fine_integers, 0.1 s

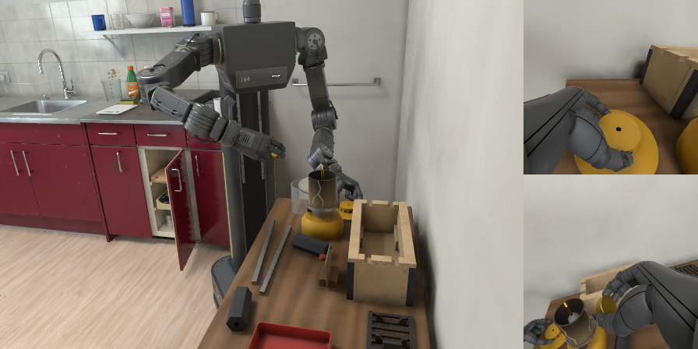R 619 -148 281, -34 71 -62, 90 43 0, 20, tips 13 25 104, 20 57 105, 5 58 105, -9 36 47, -18 35 43. L 518 131 26, 63 -37 -68, -51 -86 0, 36, tips 13 -7 105, 13 -74 105, 5 -37 53, -9 -35 47, -18 -35 43. Base. Camera 1563 -506 624, -88 30 -37, 34 94 -5
61880,-14815,28068,-12328,-19480,-6031,2010,1274,2452,10405,2014,5671,10497,521,5773,10507,-861,3632,4706,-1821,3513,4291,51754,13073,2629,26110,-7136,11372,3604,1315,-690,10470,1251,-7370,10533,512,-3737,5285,-865,-3510,4730,-1804,-3463,4312,0,0,0

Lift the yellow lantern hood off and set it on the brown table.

61862,-14822,28111,-12327,-19480,-6037,506,1441,3956,9906,1908,4821,10248,527,4965,10211,-872,3658,4690,-1787,3515,4296,50768,13603,3563,26109,-7136,11373,3768,1330,-650,10476,1251,-7570,10533,512,-3739,5276,-883,-3530,4704,-1748,-3383,4368,-1,23,-1
